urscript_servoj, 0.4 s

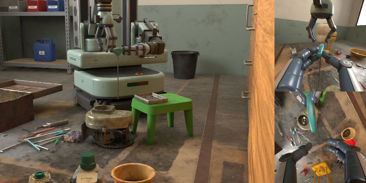R joints 17 106 262 0 -106 -28, 677 -363 470, 0 0 -100, 98 19 0, 42, tips 0 -30 145, 12 29 146, -12 29 147. L joints -21 82 126 97 -49 -10, 637 -257 450, 34 -94 0, -94 -34 1, 3, tips 0 11 145, 12 -11 147, -12 -8 146. Torso joints 18. Camera 1989 -900 585, -87 45 -21, 46 89 0
servoj([0.2968, 1.8489, 0.262, -0.0043, -1.8497, -0.4866]) # right
rq_move(171) # right
set_thumb([0.000, -0.030, 0.145]) # right
set_index([0.012, 0.029, 0.146]) # right
set_middle([-0.012, 0.029, 0.147]) # right
servoj([-0.3736, 1.4298, 0.126, 1.6960, -0.8565, -0.1822]) # left
rq_move(248) # left
set_thumb([0.000, 0.011, 0.145]) # left
set_index([0.012, -0.011, 0.147]) # left
set_middle([-0.012, -0.008, 0.146]) # left
set_torso([0.018])

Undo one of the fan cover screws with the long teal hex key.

servoj([0.2924, 1.8493, 0.257, -0.0042, -1.8500, -0.4807]) # right
rq_move(185) # right
set_thumb([0.000, -0.026, 0.145]) # right
set_index([0.012, 0.026, 0.146]) # right
set_middle([-0.012, 0.026, 0.147]) # right
servoj([-0.3731, 1.4295, 0.126, 1.6995, -0.8598, -0.1886]) # left
rq_move(255) # left
set_thumb([0.000, -0.010, 0.134]) # left
set_index([0.012, 0.010, 0.137]) # left
set_middle([-0.012, 0.008, 0.137]) # left
